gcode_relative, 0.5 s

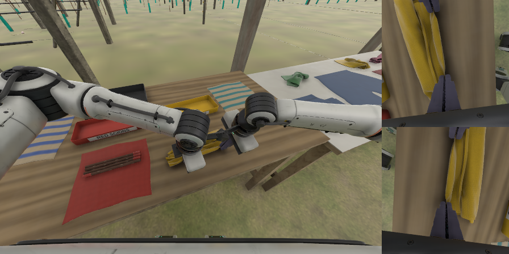R 432 -134 26, 24 9 -97, 91 32 26, 2. L 376 17 26, 25 8 -97, -91 -33 -26, 2. Base. Head 0 49. Camera 148 0 468, 66 0 -75, 0 -100 0

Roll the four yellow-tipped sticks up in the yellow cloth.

T1 G91 G1 X-1.6 Y-1.0 Z-0.1 A-0.5 B0.3 C0.0 S16.9
T2 G91 G1 X-1.5 Y-0.6 Z-0.1 A0.0 B0.8 C0.0 S17.2
